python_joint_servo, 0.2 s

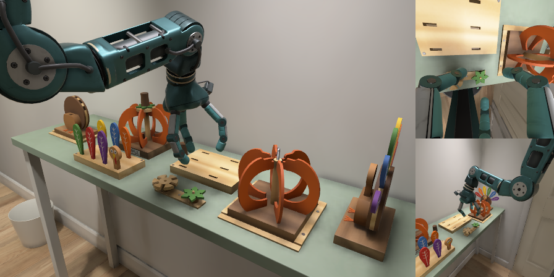R joints 4 5 98 22 -88 107, 440 -21 114, 4 -28 -96, -37 -90 24, 77, tips 0 -47 153, 40 23 153, -40 23 153. Torso joints 830. Base. Camera 18 -446 381, 68 63 -37, 68 -73 -1
arm.servo_j([0.062, 0.084, 1.714, 0.389, -1.534, 1.875])
arm.gripper.move(0.077)
arm.move_thumb(0.000, -0.047, 0.153)
arm.move_index(0.040, 0.023, 0.153)
arm.move_middle(-0.040, 0.023, 0.153)
torso.move(0.830)
base.move(0.000, 0.000, 0.000)

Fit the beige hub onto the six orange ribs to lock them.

arm.servo_j([0.057, 0.043, 1.715, 0.464, -1.503, 1.884])
arm.move_index(0.041, 0.023, 0.153)
arm.move_middle(-0.041, 0.023, 0.153)
